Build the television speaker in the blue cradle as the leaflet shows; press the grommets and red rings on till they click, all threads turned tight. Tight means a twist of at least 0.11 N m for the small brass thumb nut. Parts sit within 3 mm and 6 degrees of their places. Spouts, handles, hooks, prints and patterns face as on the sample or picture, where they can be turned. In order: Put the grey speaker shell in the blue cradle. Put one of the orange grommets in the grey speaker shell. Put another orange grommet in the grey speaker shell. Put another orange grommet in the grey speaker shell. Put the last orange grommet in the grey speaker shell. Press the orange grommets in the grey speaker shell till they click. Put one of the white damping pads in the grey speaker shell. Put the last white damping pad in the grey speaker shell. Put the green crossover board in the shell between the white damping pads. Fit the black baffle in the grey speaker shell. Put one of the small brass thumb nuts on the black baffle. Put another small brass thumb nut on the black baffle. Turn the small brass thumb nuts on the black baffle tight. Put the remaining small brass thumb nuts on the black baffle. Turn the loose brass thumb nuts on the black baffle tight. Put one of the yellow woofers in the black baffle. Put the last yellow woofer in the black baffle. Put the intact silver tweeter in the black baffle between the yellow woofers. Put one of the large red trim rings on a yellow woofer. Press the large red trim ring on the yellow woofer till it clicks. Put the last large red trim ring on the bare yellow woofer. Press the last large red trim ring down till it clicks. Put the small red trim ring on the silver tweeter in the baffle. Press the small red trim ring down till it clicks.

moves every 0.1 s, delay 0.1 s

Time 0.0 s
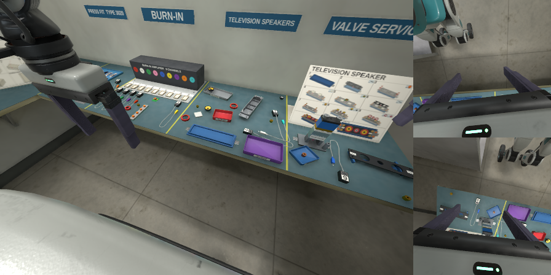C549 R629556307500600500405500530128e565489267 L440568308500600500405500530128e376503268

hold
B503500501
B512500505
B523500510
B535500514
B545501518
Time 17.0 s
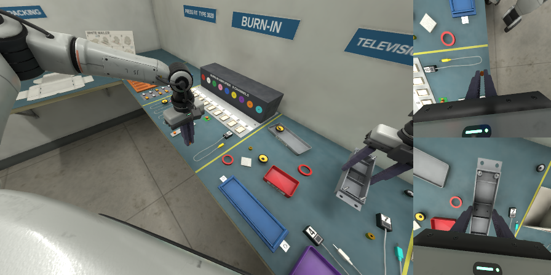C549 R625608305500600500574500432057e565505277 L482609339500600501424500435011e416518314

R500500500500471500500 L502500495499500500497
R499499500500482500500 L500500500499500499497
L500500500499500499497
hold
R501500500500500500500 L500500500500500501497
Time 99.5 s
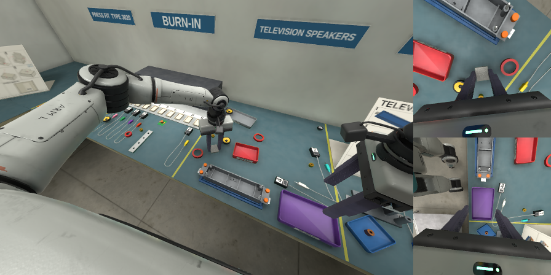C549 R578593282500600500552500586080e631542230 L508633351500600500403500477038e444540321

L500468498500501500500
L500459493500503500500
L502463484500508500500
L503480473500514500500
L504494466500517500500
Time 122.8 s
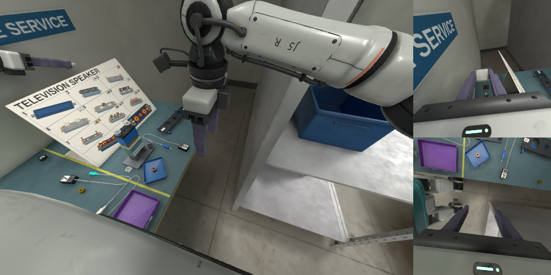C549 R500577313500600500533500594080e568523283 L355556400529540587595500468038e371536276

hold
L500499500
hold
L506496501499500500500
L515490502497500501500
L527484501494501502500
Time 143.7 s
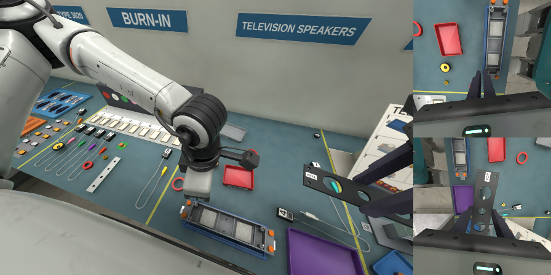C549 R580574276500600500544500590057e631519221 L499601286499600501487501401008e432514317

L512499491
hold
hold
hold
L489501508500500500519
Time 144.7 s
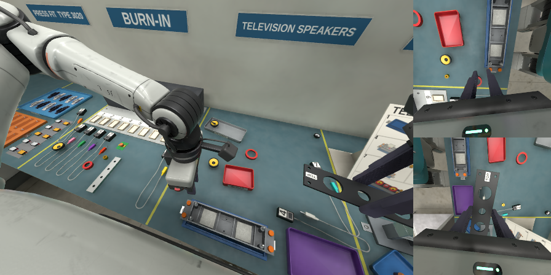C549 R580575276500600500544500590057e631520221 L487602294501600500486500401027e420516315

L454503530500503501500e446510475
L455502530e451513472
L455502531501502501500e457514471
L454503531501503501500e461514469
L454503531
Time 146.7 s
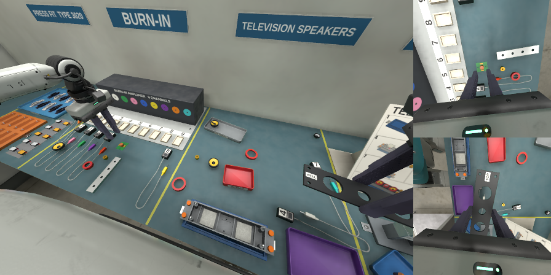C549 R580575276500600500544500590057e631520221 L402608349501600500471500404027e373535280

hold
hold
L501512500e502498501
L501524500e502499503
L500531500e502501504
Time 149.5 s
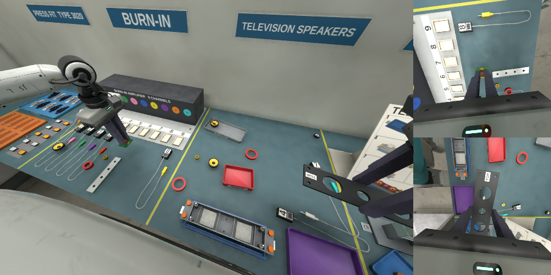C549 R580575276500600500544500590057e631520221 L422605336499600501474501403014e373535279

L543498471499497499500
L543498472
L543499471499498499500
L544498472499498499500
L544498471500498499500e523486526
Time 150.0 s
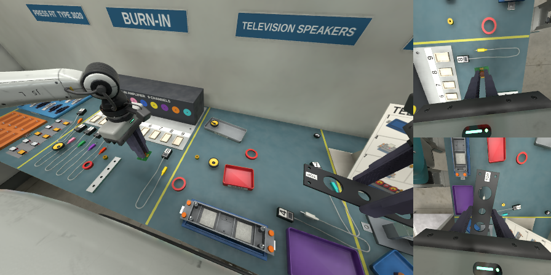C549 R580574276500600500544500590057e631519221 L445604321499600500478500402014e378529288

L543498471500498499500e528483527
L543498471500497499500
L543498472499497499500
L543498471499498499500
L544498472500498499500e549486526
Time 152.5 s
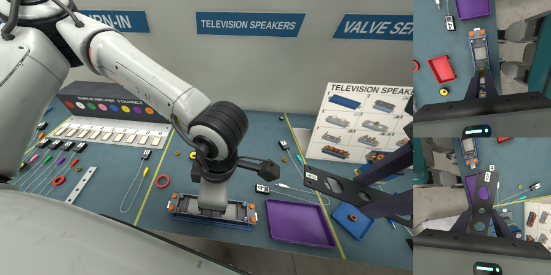C549 R580575276500600500545500590057e631520222 L504601282500600500488500401014e441513317

hold
hold
hold
L500512500
L499525499
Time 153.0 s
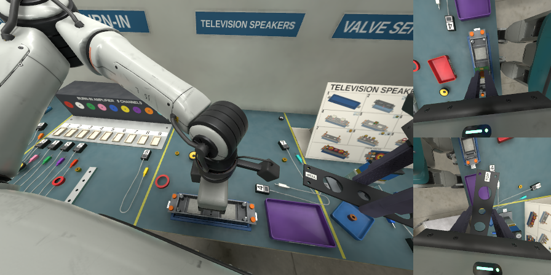C549 R580575276500600500544500590057e631519222 L504601282500600500488500401014e441513317

L499530499500499500500
L499528499
L500523500
L500518500
L500514500
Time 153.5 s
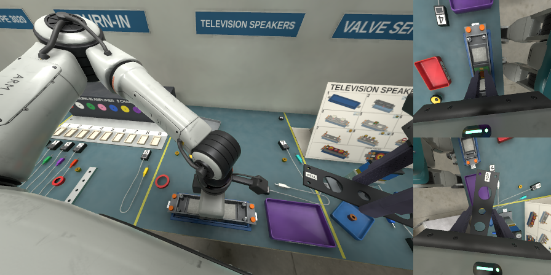C549 R580575276500600500544500590057e631519222 L504615282500600500489500401014e444522319

L501510500500500500511
L500505500
hold
L500500500
L500499500
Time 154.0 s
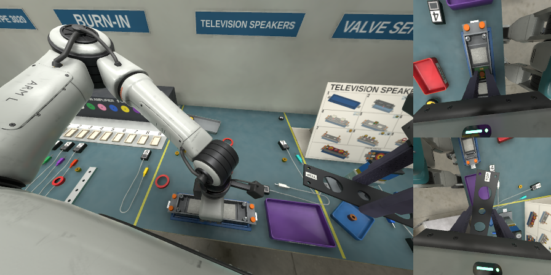C549 R580575276500600500545500590057e631519222 L504620282500600500489500401025e445524320

L500495500
R498501501 L500489500
R488505504500498500500 L500475501e493482497
R476510508500497500500 L497465504500498500506
R465516512500495500500 L489470516500493500500
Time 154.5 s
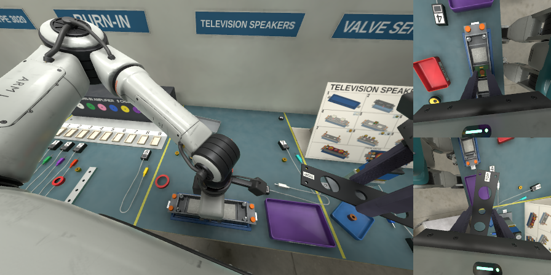C549 R578575277500600500544500590057e630519224 L504614282500600500489500401025e444521319

R456519515500494500500 L481482529500487500500
R452521516500494500500 L476493537500483500500
R452521516501494501500e475496545 L474500539500482501500
R453521516501494501500e472497543 L475502539500482501500
R453520516501493501500e469501542 L475502540500481500500
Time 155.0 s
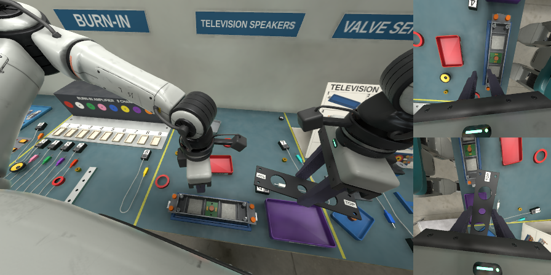C549 R555586284501600499534500594057e620516247 L494605297500600500513500401031e424517316

R453521516500493501500e465505541 L474503540500481500500
R453521516501494501500 L475503539501482500500
R453521516501494501500 L475503539501482501500
R453520517501494501500 L475502539500482501500
R453521517501494501500 L475502539500482500500e484503492
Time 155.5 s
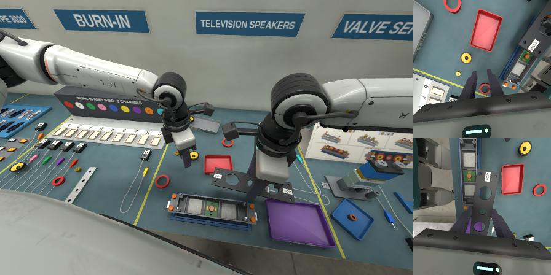C549 R529598292501600499522500598057e599519270 L480607319500600500547500412031e407521311

R455520515501494500500 L476502538501483500500
R463516513501495500500 L481502531501486500500
R473511510500496501500 L486502521501490501500
R487506506 L493500511501495501500
hold
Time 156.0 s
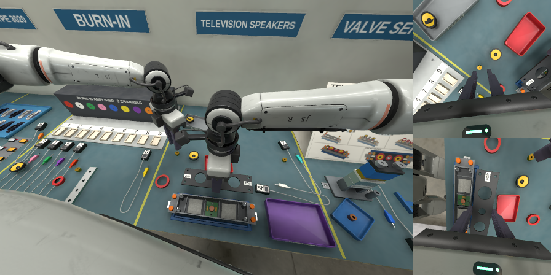C549 R507607300501600499512500599057e578526281 L468608336500600499570500428031e401523308

R500500500
L500500500
R500500498 L500503500
R499500491 L500513500
R498501481 L501525500
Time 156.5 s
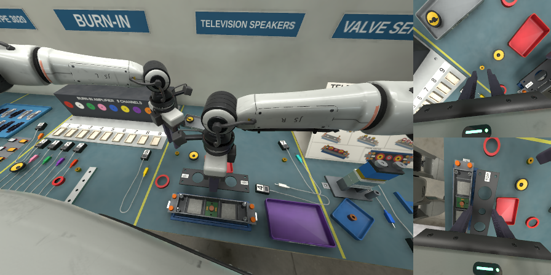C549 R506608300500600500512500599057e578526281 L468608337500600500571500429031e401523308

R496503470 L500533500
R495504464e497495500 L500534500
R496504468 L500526500
R498504478 L500515500500500499483
R499506488 L500506500
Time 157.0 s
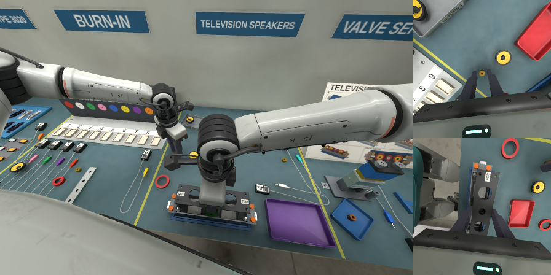C549 R504610285500600500512500599057e577525281 L468624337500600500571500429031e403529310

R499509496
R499510500 L500500500
R500510501
R500509500
R500507500
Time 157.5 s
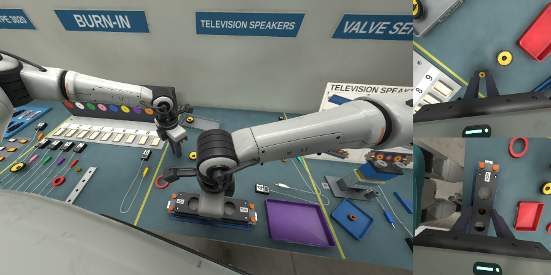C549 R504615282500600500512500599057e576527282 L468625337500600500571500429017e403530310

R500504500 L500500500500500500495
L500498500
L500488500
L500476500
L500463500e497482495
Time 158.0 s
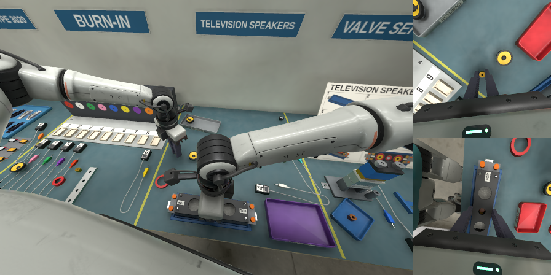C549 R504617282500600500512500599057e576528282 L468623337500600500571500429017e403530310

L500456500
L500461500
L500472500
L500486500
hold
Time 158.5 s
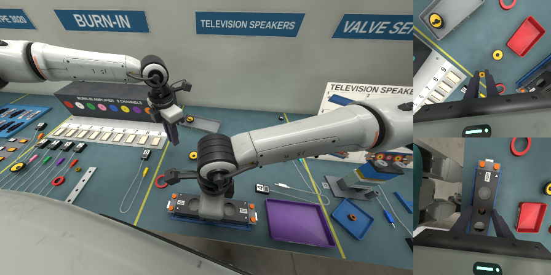C549 R504616282500600500512500599057e576528282 L468604337501600500571500429017e400521307

hold
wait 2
R500500500501500500511
hold
R500500500500500500500
hold
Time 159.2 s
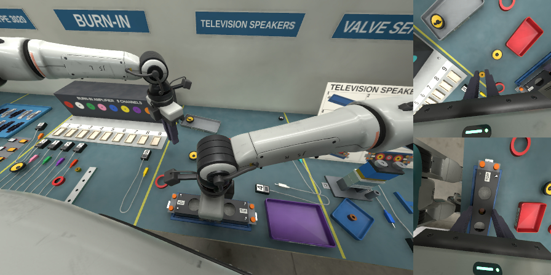C549 R504616282500600501512499599057e576528282 L468603337500600500571500429017e400521307

hold
hold
R500497500
R500493500
R503483500500500500462 L505499495500498500500
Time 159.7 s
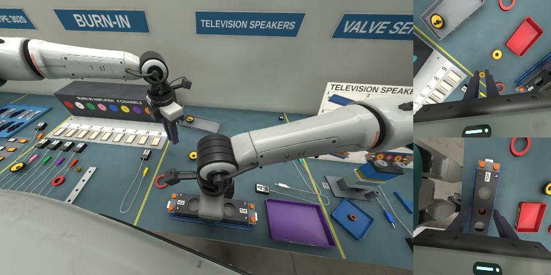C549 R504616282500600500512500599068e576528282 L468603337500600500571500429017e400521307

R509470500 L513499486500495500500
R522471498 L523500475500492500500
R539485497 L532500466500489500500
R550496497500501500500 L537500462500487500500e528489511
R553500497 L538500461500486500500e533487511
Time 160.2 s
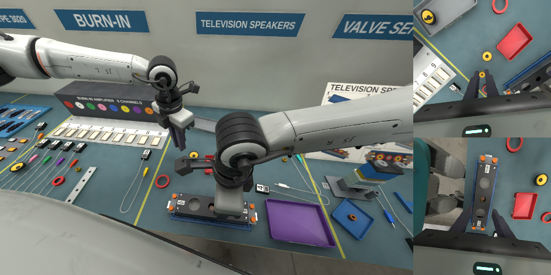C549 R514605281500600501512499599049e588522277 L477603327500600500579500438017e406519310

R553501497499501499500e547499468 L537500460499486500500
R553501497499501499500e544500464 L536500460499486499500
R553501497e542502460 L532500464499487499500
R553501497500501499500e538504457 L526500472500490500500
R553501497e534505454 L516500483500494500500
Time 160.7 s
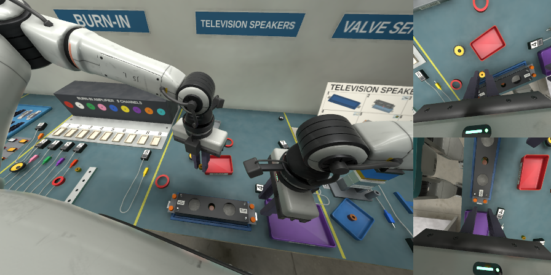C549 R543605280499600500514500599030e614522258 L497603306500600500592500460017e426513315

R553501497 L506500493
R552500497500501499500
R553500497
R553501497
R553501497500501499500
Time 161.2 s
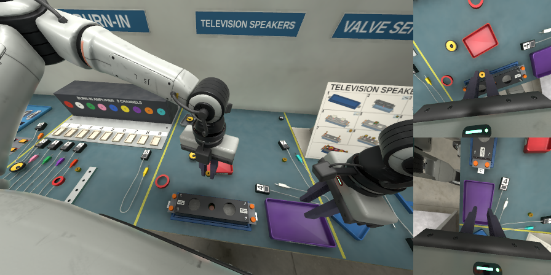C549 R572605278499600501515500599030e630527230 L501603302500600500594500465017e431512316

R553501497
R553500497e504507466
R553500497500501499500e502504469
R553501496
R552501495
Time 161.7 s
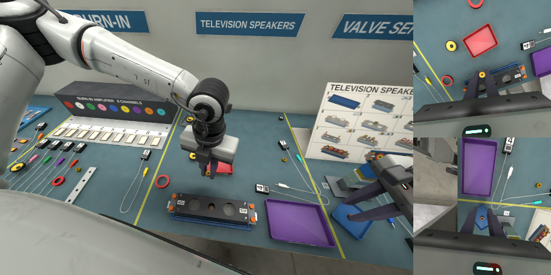C549 R601606277500600501517500599030e634532209 L501603302500600500594500465017e431512316

R552501494499501500500
R552501493
R552501491500501499500
R552501490
R552501488
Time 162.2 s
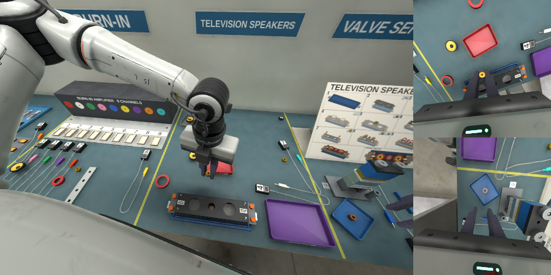C549 R630606273499600500518500598030e634535198 L501603302500600500594500465017e431512316

R551501486500501499500
R550501485
R550501484500501499500
R550502482
R549501481500501499500
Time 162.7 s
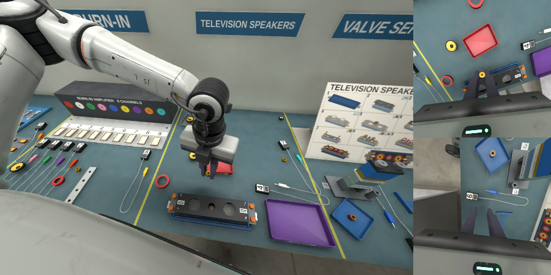C549 R659607265499600500520500598030e633536195 L501603302500600500594500465017e431512316

R548501479
R548502478
R547502478500501499500e502495514 Le500500500
R541501480e501494516
R532500484
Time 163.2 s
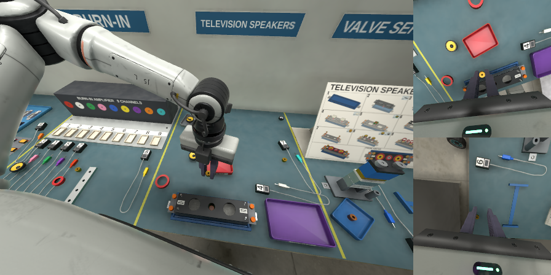C549 R685608254499600500521500598030e634536199 L501603302500600500594500465017e431512316

R520501489
hold
R502500500
hold
hold
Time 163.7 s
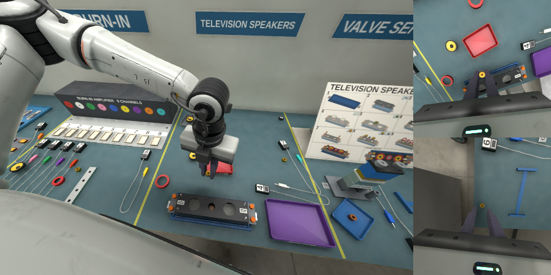C549 R695608249499600500521500598030e634535204 L501603302500600500594500465017e431512316

R500513500
R500527501
R500534500
R500533501
R500525501
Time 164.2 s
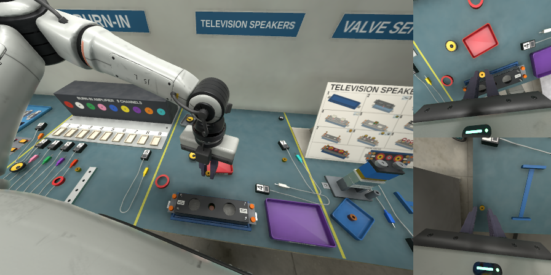C549 R695618249500600500522500598030e634537206 L501603302500600500594500465017e431512316

R501515500
R500506500
R500501500
hold
R500500500500500500483
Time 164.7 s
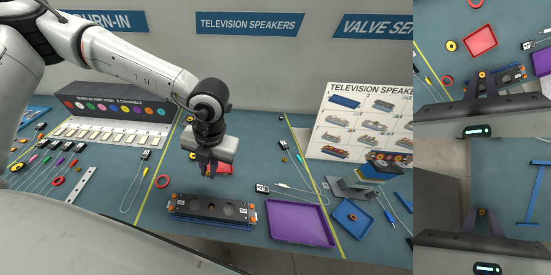C549 R695625249500600500522500598030e634540208 L501603302500600500594500465017e431512316

hold
hold
hold
R500498500
R500487500
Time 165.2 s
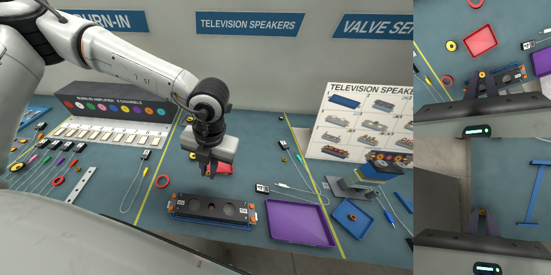C549 R695625249500600500522500598017e634540208 L501603302500600500594500465017e431512316

R500473501500500500495
R497462503500496500500
R493459506500492500500
R488471510500487500500
R485487513499483500500
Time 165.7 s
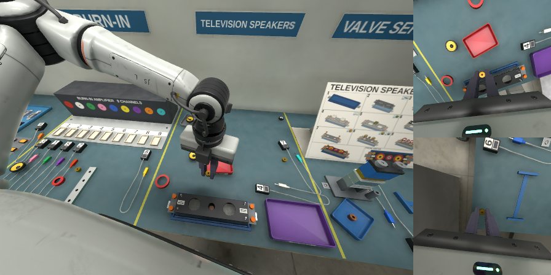C549 R693608251500600501513499599017e634536204 L501603302500600500594500465017e431512316

R484496516499481500500
R482499516500481501500
R481500516500481501500
R480499516500481500500
R479499516500481500500
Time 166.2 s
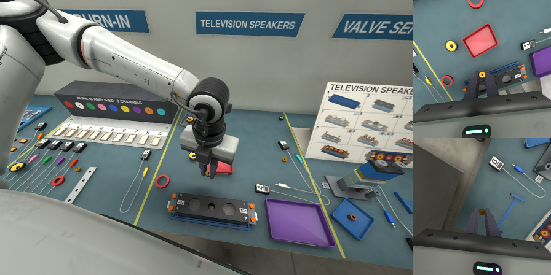C549 R683606259500600500477500597017e634535203 L501603302500600500594500465017e431512316

R478498516501481501500
R476499517501481501500
R473499517500482500500e499496501
R470499518500482500500
R467498519500481501500
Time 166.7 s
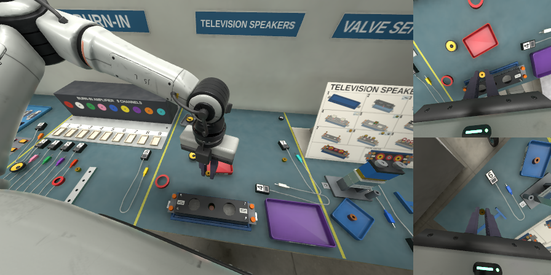C549 R669606268501600500444500583017e634534202 L501603302500600500594500465017e431512316

R462498519500481501500
R457498519500482500500
R452498518500484500500
R449498518500486501500
R447499516500490501500
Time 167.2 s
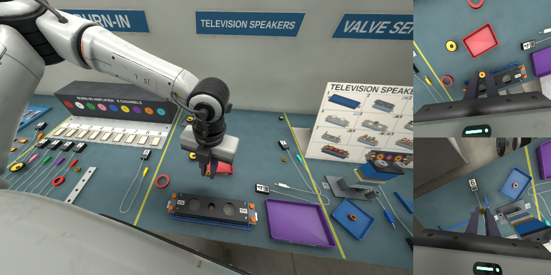C549 R646604279501600500420501560017e634534204 L501603302500600500594500465017e431512316

R447499513500494501500e500495510
R447498511e500494511
R446498510e499493516 L500500500
R446499509500500501500e498493521
R446499509
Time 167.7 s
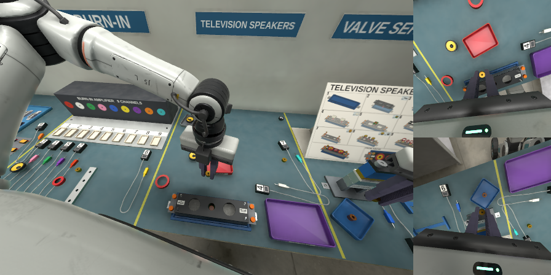C549 R616604285501600500415501553017e634531211 L501603302500600500594500465017e431512316

R446499509
R446499509
R446499509e491491535
R446499509e488489538
R446498509
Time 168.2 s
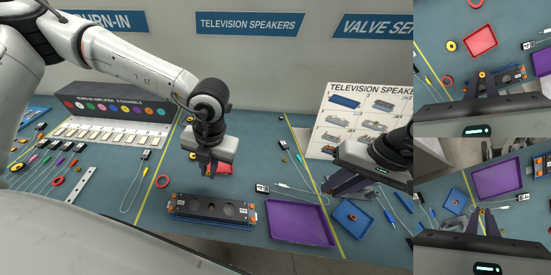C549 R587603290501600500415500553017e631527227 L501603302500600500594500465017e431512316

R446499509
R446499510
R448499509e475492540
R458499507
R470499505
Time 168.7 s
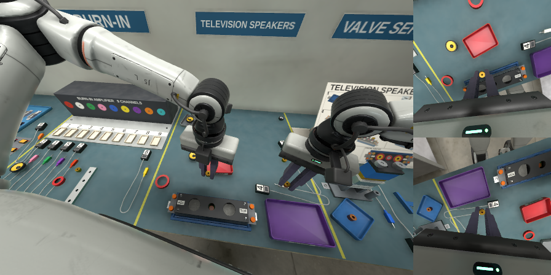C549 R558603294501600500415501553017e619523250 L501603302500600500594500465017e431512316

R484499503
hold
hold
hold
B499500501
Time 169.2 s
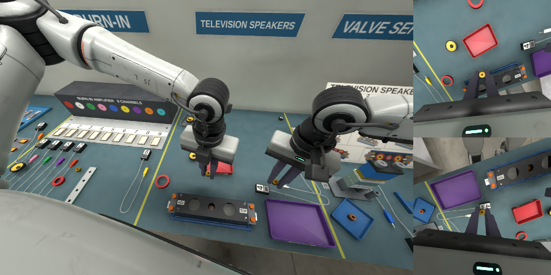C549 R552603295500600500416500553017e615522256 L501603302500600500594500465017e431512316

B492500511
R500500500 B480500528
B467499544
R498499499 B460498553
L499499499 B460498553
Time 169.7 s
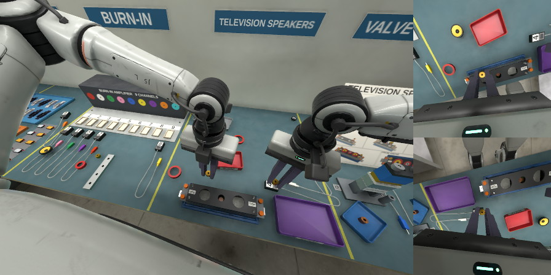C549 R552603295500600500415500553017e616522256 L501603302500600500594500465017e434512319

B468499543
B482499525
hold
R502501501 L502501502
hold
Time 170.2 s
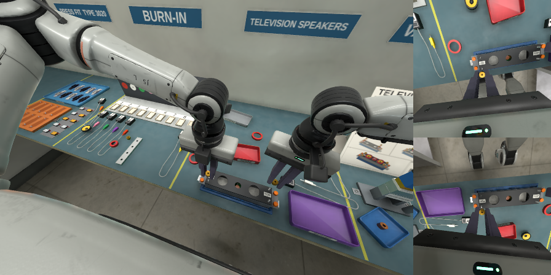C549 R552603295500600500415500553017e614522257 L501603302500600501594500465017e430512316

hold
hold
hold
R500512500 L499512499
R499523499 L498523498
